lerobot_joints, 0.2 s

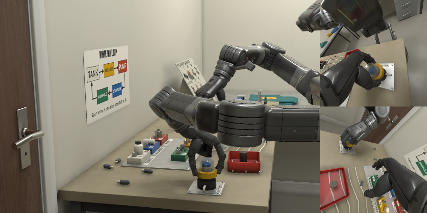R joints 140 59 -108 125 -81 58 -153, 436 -154 153, 0 0 -100, 76 65 0, 80, tips 15 -1 125, 24 94 125, 6 94 126, -10 40 66, -22 39 60. L joints 106 25 -92 80 131 -100 -97, 449 85 54, -3 5 -100, 92 38 -1, 50, tips 14 -14 124, 23 -79 125, 6 -78 125, -10 -42 56, -22 -42 51. Torso joints 168. Base. Camera 427 1301 445, 12 -98 -17, -99 -12 -2
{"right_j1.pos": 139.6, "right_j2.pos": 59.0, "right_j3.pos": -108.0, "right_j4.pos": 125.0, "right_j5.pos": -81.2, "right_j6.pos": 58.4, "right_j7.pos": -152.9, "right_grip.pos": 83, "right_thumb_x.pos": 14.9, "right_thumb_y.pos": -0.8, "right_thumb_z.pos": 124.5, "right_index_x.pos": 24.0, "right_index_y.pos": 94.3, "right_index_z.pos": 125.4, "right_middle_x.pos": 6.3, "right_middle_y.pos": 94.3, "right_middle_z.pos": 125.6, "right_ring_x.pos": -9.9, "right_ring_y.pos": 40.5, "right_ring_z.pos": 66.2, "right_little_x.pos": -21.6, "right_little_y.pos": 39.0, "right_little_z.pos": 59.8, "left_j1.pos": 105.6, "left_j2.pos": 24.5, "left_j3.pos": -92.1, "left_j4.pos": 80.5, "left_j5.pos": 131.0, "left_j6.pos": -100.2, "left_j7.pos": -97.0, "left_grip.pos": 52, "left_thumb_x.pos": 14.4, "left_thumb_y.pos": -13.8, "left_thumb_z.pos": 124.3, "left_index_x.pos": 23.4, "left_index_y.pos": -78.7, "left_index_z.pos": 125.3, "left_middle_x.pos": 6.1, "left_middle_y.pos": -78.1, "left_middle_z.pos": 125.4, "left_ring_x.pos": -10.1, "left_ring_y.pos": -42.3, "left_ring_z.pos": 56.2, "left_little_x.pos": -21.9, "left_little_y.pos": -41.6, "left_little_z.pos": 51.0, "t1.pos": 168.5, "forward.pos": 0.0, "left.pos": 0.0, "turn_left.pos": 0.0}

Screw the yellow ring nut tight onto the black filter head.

{"right_j1.pos": 139.9, "right_j2.pos": 59.1, "right_j3.pos": -107.8, "right_j4.pos": 125.0, "right_j5.pos": -80.9, "right_j6.pos": 58.6, "right_j7.pos": -153.0, "right_grip.pos": 83, "right_thumb_x.pos": 14.9, "right_thumb_y.pos": -0.9, "right_thumb_z.pos": 124.5, "right_index_x.pos": 23.9, "right_index_y.pos": 94.5, "right_index_z.pos": 125.4, "right_middle_x.pos": 6.2, "right_middle_y.pos": 94.2, "right_middle_z.pos": 125.6, "right_ring_x.pos": -9.9, "right_ring_y.pos": 40.5, "right_ring_z.pos": 66.4, "right_little_x.pos": -21.3, "right_little_y.pos": 39.1, "right_little_z.pos": 59.8, "left_j1.pos": 110.5, "left_j2.pos": 16.5, "left_j3.pos": -99.1, "left_j4.pos": 78.0, "left_j5.pos": 128.9, "left_j6.pos": -110.1, "left_j7.pos": -121.6, "left_grip.pos": 36, "left_thumb_x.pos": 18.2, "left_thumb_y.pos": -52.0, "left_thumb_z.pos": 114.2, "left_index_x.pos": 21.7, "left_index_y.pos": -59.3, "left_index_z.pos": 121.4, "left_middle_x.pos": 6.0, "left_middle_y.pos": -59.9, "left_middle_z.pos": 120.1, "left_ring_x.pos": -10.2, "left_ring_y.pos": -42.5, "left_ring_z.pos": 56.0, "left_little_x.pos": -21.3, "left_little_y.pos": -41.2, "left_little_z.pos": 51.2, "t1.pos": 167.1, "forward.pos": 0.1, "left.pos": -0.1, "turn_left.pos": 0.0}
